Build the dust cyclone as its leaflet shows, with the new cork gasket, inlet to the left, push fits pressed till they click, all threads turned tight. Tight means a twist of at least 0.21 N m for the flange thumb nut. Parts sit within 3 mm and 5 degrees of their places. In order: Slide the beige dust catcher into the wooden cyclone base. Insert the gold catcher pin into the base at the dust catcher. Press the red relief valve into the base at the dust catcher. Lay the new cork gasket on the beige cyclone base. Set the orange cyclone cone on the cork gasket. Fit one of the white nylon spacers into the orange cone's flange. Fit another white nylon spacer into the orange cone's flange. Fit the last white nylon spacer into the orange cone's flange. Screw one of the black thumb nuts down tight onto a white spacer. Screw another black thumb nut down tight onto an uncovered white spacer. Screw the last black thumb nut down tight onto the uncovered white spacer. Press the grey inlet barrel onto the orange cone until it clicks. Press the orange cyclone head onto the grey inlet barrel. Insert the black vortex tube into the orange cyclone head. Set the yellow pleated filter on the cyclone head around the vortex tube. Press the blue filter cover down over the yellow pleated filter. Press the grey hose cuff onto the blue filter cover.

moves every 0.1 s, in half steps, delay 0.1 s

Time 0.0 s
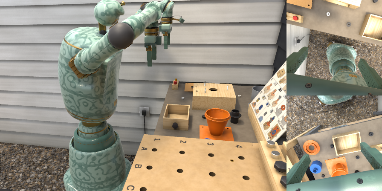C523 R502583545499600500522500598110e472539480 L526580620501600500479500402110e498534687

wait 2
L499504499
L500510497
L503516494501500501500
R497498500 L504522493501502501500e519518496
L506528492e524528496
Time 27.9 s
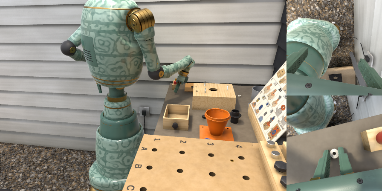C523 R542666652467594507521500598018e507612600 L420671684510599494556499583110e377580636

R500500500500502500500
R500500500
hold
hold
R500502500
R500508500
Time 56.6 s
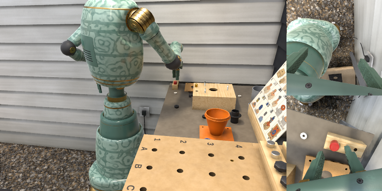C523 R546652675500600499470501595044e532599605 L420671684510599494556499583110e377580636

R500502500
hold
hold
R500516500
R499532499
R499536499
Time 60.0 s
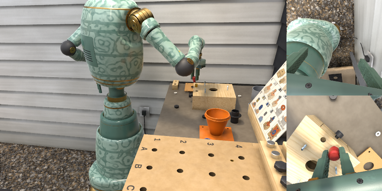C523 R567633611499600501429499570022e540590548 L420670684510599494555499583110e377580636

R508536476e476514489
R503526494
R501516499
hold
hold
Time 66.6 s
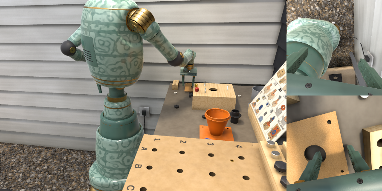C523 R568666671500600500402500521056e536595609 L420671684510599494556499583110e377580636

hold
R500500500
R500500500500500500460
R499500499500500500460
R500498500500500500460
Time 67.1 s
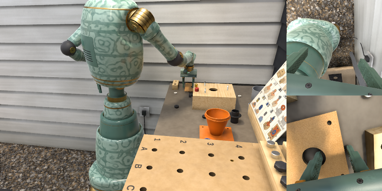C523 R568667671500600500402500521040e536595609 L420671684510599494556499583110e377580636

R500500500500500500490
R500500500500500500490
R500500500500500500490
hold
R500498500
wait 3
R499470499
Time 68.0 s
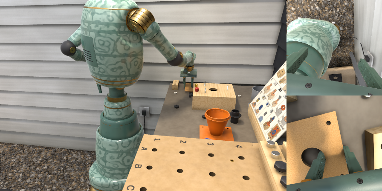C523 R568667671500600500402500521039e536595609 L420671684510599494556499583110e377580636

R500436497
R502404490
R505386482
R511386465e528488465
R517396445
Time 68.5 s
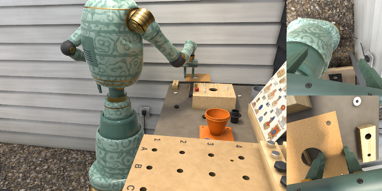C523 R568646669500600501402500521039e538596603 L420671684510599494556499583110e377580636

R525428413
R532464391
R535486377
R535496377e505502394
R535500377e496500397
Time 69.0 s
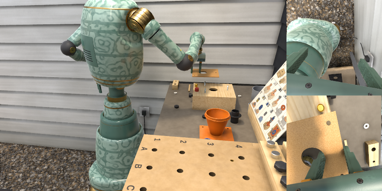C523 R575633643500600500402500521039e545594582 L420671684510599494556499583110e377580636

R534502375e492494398
R533502381500502500500e489488403
R529504399e485488423
R518514434
R508526471
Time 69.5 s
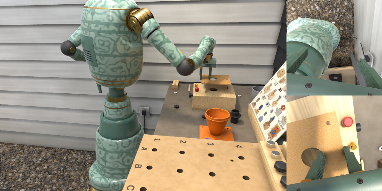C523 R583634613499600501402499522039e542593555 L420670684510599494556499583110e377580636

R503524492
R500514497
R500506497
hold
hold
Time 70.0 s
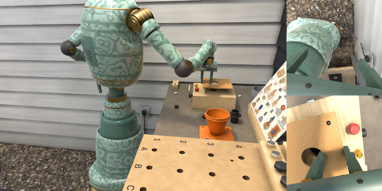C523 R584638611499600500402499522039e540594555 L420671684510599494556499583110e377580636

hold
R499502501
R497506503500498503500
R497510503
R501510501
R501508501
R501504501
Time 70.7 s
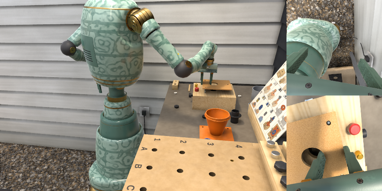C523 R584640612498600500402498521039e540595556 L420671684510599494556499583110e377580636

R501506501
R500508500
R499510499
R499510499
R500510500
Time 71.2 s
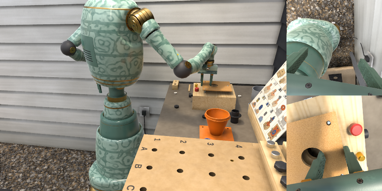C523 R584642612498600500402498521039e539596557 L420671684510599494556499583110e377580636

R500510500
R500510500
R499510499
R497510500
R499510501
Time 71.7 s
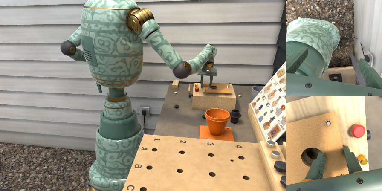C523 R584645612498600500402498521039e538597557 L420671684510599494556499583110e377580636

R501508501
R500508500
hold
R500502500
R500500500
hold
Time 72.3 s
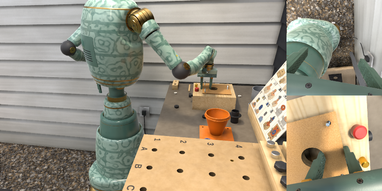C523 R584647612498600500402498521039e537597558 L420671684510599494556499583110e377580636

R500500500500500500510
R500500500500500500508
hold
hold
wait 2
R498478486500504500500
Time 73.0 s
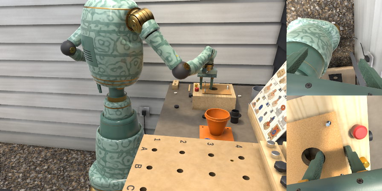C523 R584647612498600500402498521047e537597558 L420671684510599494556499583110e377580636

R494454467500510500500e502486465
R489446433500520500500e495474433
R482450402500530500478e483460403
R478458383499534501500e472448389
R477468379499534501500e462444393
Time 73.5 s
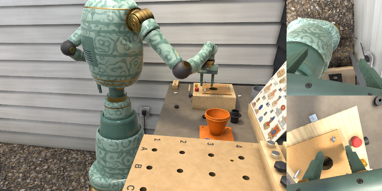C523 R581636596499600501407499537032e534589538 L420670684510599494556499583110e377580636

R478478375499536501500e448444401
R477488373499534501500e433454414
R477496371499534501500e423470430
R477500371499534501500e417488449
R478500372497534500500e415498465
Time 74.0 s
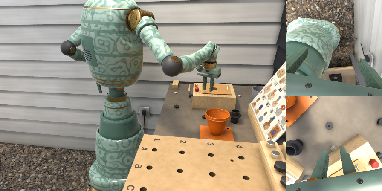C523 R575632566500600501421499562025e520580520 L420671684510599494556499583110e377580636

R477500373497534500500e420502476
R477502379497532500500e430502484
R479504393496528501500e445504491
R487516430496518501500e467510500
R494526467
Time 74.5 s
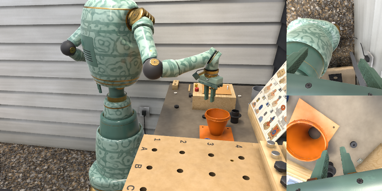C523 R569632535500600501442499582025e500581514 L420670684510599494556499583110e377580636

R498524489
R499514496
R499506499500502500500
hold
R500500500500500500500
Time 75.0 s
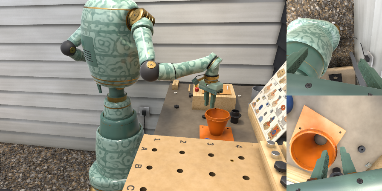C523 R568637531500600500445500584025e498584516 L420670684510599494556499583110e377580636

hold
R500502500
R500512500500498500500
R500524500500496500500
R503528500
R503524500499498499500
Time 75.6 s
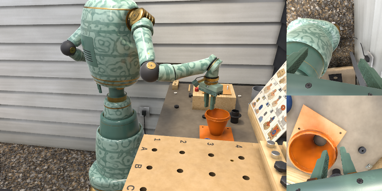C523 R569641531500600500444500583025e498586517 L420671684510599494556499583110e377580636

R501514501499498499500
hold
hold
R500498500500500500474
hold
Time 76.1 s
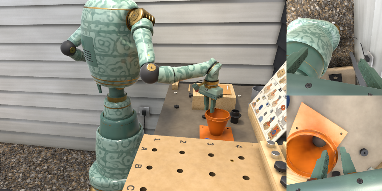C523 R569643531500600500443500582025e498587518 L420670684510599494556499583110e377580636

hold
hold
hold
hold
R500474500
R499448499
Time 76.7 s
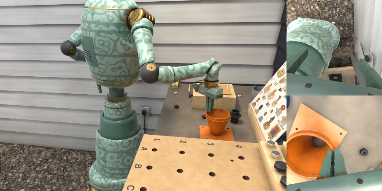C523 R569643531500600500443501582003e498587518 L420670684510599494556499583110e377580636

R500440500e505472482
R500448500
R500466500
R500486500
hold
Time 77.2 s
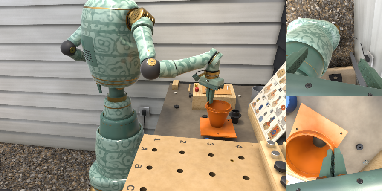C523 R569631531500600500443500582003e498580514 L420671684510599494556499583110e377580636

hold
B499501500
B495505500
B489513499
B482521499
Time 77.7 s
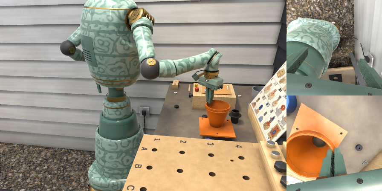C523 R566632532500600500443500582003e495580514 L417670684510599494556499583110e373580637

B478525499
B479524500
B485518500
B492509500
hold
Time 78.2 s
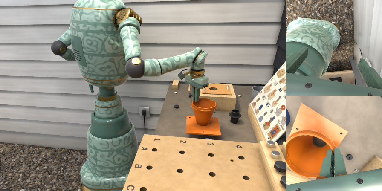C523 R552631535500600500443500582003e483580518 L404671688511599494556499583110e361580641

hold
hold
hold
hold
hold
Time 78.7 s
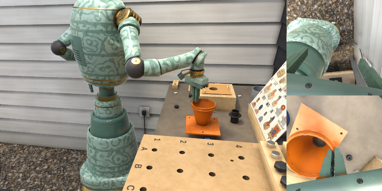C523 R552631535500600500443500582003e482580518 L404671688510599494556499583110e360580641

R516486517499486499500
R536472541499470499500
R556460563500454500500
R570452574500444500500e597462507
R577446582499438499500e606456516
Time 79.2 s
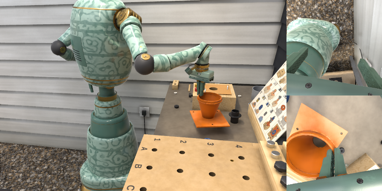C523 R562625545499600500424499565003e492576517 L404670688510599494556499583110e361580641

R575444583500438497500
R567448574500444497500
R556456563500454497500
R551462557500458497500
R546464564500454497500
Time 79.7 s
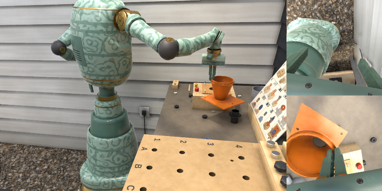C523 R581613565499600499401499517003e521560525 L404670688510599494556499583110e361580641

R543464575500448497500
R533468590502444496500
R511476608502440496500
R492484617500438497500
R481492611500444497500e530532570
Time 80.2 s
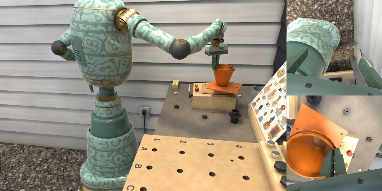C523 R587606586500600499405499470003e532566539 L404670688510599494556499583110e361580641

R480502587501458499500
R487518548501478499500
R495524518501492499500
R497520506
R499510501
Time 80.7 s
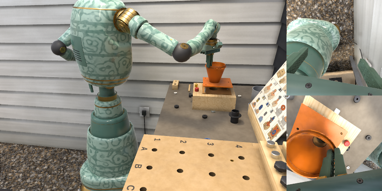C523 R584610602500600499416500446003e537573551 L404670688510599494556499583110e361580641

R500500500
hold
hold
R500498500501500499500
R499502499
R497504497504500499500
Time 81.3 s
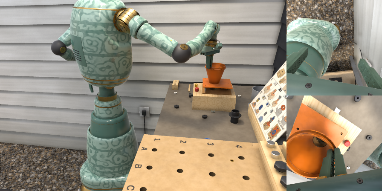C523 R584611602500600500416500446003e536574551 L404671688510599494556499583110e361580641

R497506497
R499508499501502499500
R500508500
R500504503
R500504503
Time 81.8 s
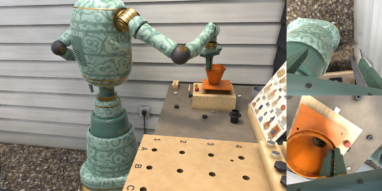C523 R584613602500600501415501447003e535576551 L404671688510599494556499583110e361580641

R499508501
R500510500
R500508500
R500508500
R499508499
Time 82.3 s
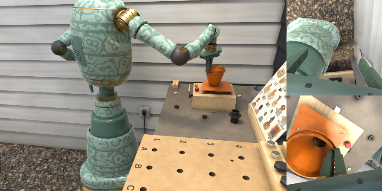C523 R584616602500600501415501447003e534577551 L404670688510599494556499583110e361580641

R499510499
R500508500
R500508500
R499508501
R499506501
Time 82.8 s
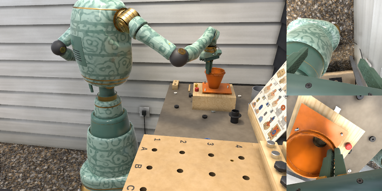C523 R584619602500600501415501447003e533579552 L404671688510599494556499583110e361580641

hold
hold
R500500500500500500514
Re496508504
hold
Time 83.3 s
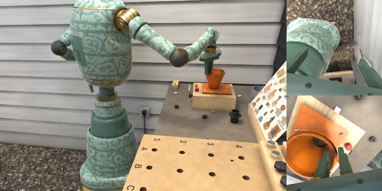C523 R584620602501600501415501447017e533580552 L404671688510599494556499583110e361580641

hold
hold
R491480508500494500500
R480464519497486497500
R455472548493470493500
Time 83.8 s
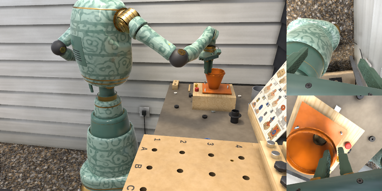C523 R583617603501600501417501444017e533580552 L404671688510599494556499583110e361580641

R431496576489452491504
R424528583488442490500e493540545
R428552581490440487504
R433572577493442487500
R438582572493444487504
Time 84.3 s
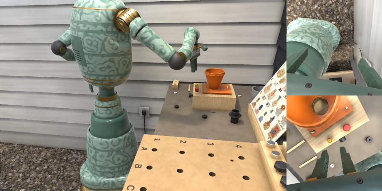C523 R564625624513599495456501410025e530589563 L404671688510599494556499583110e361580641

R441586569495444486500
R440586570498444483504
R441584572499444482500
R441584572501444483504
R444582569502446484500
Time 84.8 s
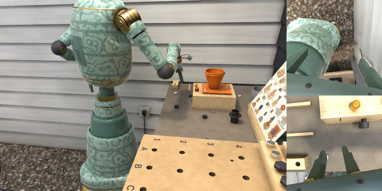C523 R550645642527596501501500400038e519601571 L404670688510599494556499583110e361580641

R453574561503452486500
R478556538503470492500
R497542517
R505526506501498499500
R504516502
